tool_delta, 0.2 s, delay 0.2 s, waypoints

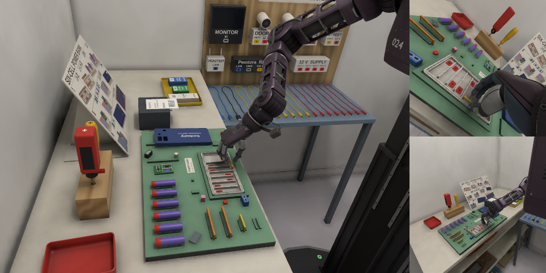R 114 547 719, 1 100 2, -98 1 -17, 14, tips 12 26 104, 20 52 106, 6 53 105, -8 33 53, -19 34 48. Base. Camera 603, 4 55 83, 100 -7 0

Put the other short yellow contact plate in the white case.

R523503490500500500501t500500500i500501500m500501500r500499500l500500500 B500499500
